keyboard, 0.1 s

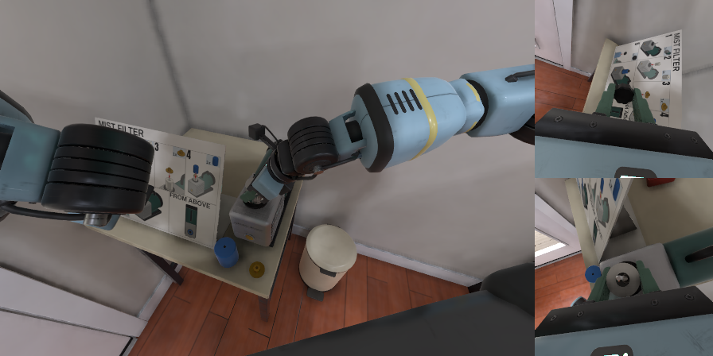R -39 357 306, -53 81 26, 43 -1 90, 43. L -267 266 226, -57 67 47, 28 -38 88, 30. Base. Head -12 46. Camera 1306, 0 72 69, 100 0 0

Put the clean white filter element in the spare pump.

R> f2 x5 L> x10
